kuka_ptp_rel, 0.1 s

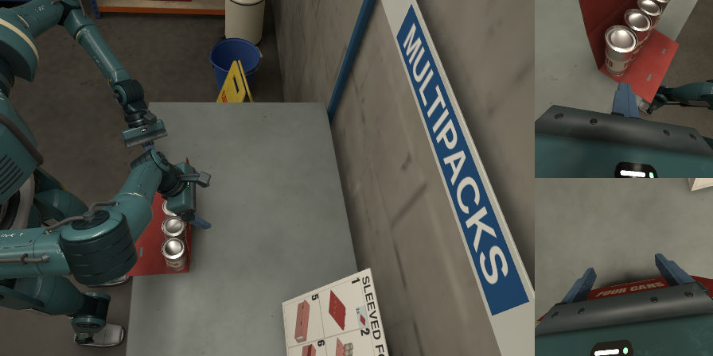R joints 108 7 -127 106 -116 57 109, 475 -9 971, 50 2 -87, 3 -100 -1, 104. L joints 20 69 -59 125 -108 29 -25, 339 148 900, 28 -68 -68, -92 -40 2, 0. Torso joints 474. Base. Camera 513 -471 1878, 12 50 -86, 99 -8 9

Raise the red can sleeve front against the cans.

R: PTP_REL {A1 0.02, A2 0.03, A3 0.00, A4 0.10, A5 -0.01, A6 0.02, A7 0.05}
L: PTP_REL {A1 -5.41, A2 -2.88, A3 2.16, A4 1.81, A5 -10.80, A6 2.40, A7 7.81}
